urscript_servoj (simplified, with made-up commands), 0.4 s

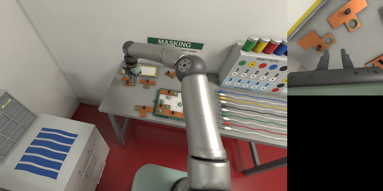R joints -10 65 51 64 -48 71 -93, 595 367 72, 0 0 -100, -49 -87 0, 30. Torso joints 499. Camera 6 166 703, 60 13 -79, 22 -98 0
servoj([-0.1713, 1.1310, 0.8861, 1.1172, -0.8327, 1.2409, -1.6295])
rq_move(186)
set_torso([0.499])

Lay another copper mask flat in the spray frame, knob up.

servoj([-0.3300, 1.2750, 0.8543, 0.7903, -0.8397, 1.3242, -1.7080])
